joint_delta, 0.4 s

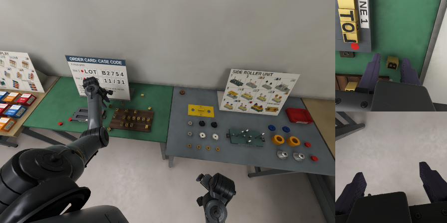R joints -1 10 -36 114 24 -109 13, 351 -100 922, 0 0 -100, 0 -100 0, 94. L joints 15 26 57 66 8 -96 49, 301 740 911, 0 0 -100, 88 47 0, 37. Torso joints 548. Base. Head 42 59. Camera 211 46 1666, 39 35 -85, 67 -74 0

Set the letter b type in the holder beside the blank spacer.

R500500500500500500500500 L510499491494500501502500 B500500500 E499500
